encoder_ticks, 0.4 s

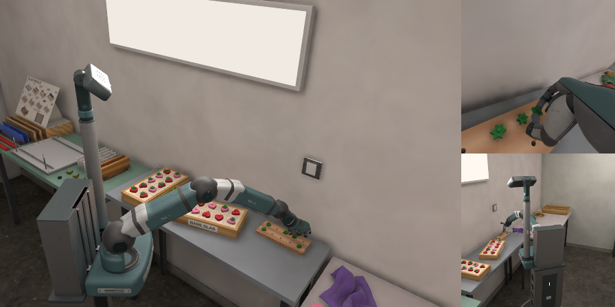R joints -17 58 63 18 28, 784 252 45, 3 30 -95, 100 -9 1, 6, tips 18 31 106, 18 61 108, 7 44 69. Torso joints 594. Camera 366 -966 1081, 6 89 -46, 100 -4 6
1855,2705,2765,2258,2365,6,18,31,106,18,61,108,7,44,69,594

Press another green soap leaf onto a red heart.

1789,2505,3089,2141,2349,0,18,35,104,19,56,105,7,44,64,594
